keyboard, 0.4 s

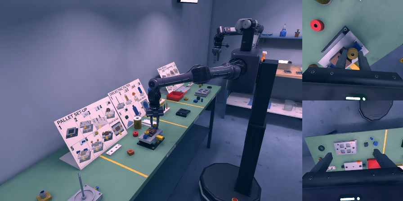R 610 387 1841, 0 100 0, -52 0 -85, 110. L 13 659 1133, 0 100 0, 98 0 17, 28. Base. Camera 766, -1 39 92, 100 2 0

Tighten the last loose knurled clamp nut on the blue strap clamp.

L> e22 z15
